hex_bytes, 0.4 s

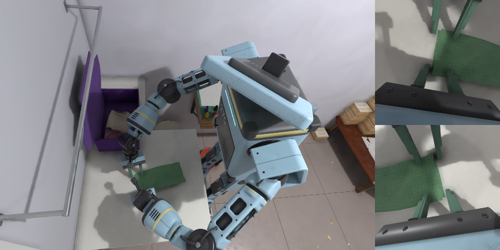R -114 1122 434, 19 89 -41, -94 4 -35, 40. L -77 1123 340, -13 89 43, 93 -4 36, 40. Base. Camera 1139, 11 82 56, 99 -13 0

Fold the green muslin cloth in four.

7FA7D88107DF8067EEB767FB823807823803812B72800800800
